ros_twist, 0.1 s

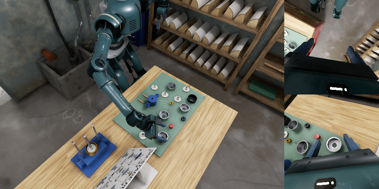R 557 -577 83, 68 29 -67, 39 -92 0, 74. L 271 98 273, 0 0 -100, 0 100 0, 110. Base. Camera 599 -1000 937, -23 56 -79, 91 41 2

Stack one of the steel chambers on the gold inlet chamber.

right_twist: {linear: {x: -0.006, y: -0.005, z: -0.102}, angular: {x: 0.00, y: 0.00, z: 0.00}}
right_gripper: {position: 0.074}
left_twist: {linear: {x: 0.000, y: 0.000, z: 0.000}, angular: {x: 0.00, y: 0.00, z: 0.00}}
left_gripper: {position: 0.110}
cmd_vel: {linear: {x: 0.000, y: 0.000}, angular: {z: 0.00}}
